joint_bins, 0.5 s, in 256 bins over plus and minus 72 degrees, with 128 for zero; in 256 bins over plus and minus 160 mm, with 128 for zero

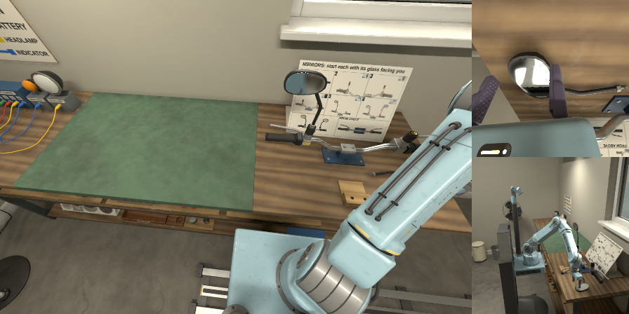R joints 36 43 -32 98 15 56 -109, 353 -447 66, 0 1 -100, -23 97 1, 72. Torso joints 490. Base. Camera 12 193 647, 58 7 -81, 12 -99 0

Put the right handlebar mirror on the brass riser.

129 129 128 127 128 128 128 255 128 128 128 128
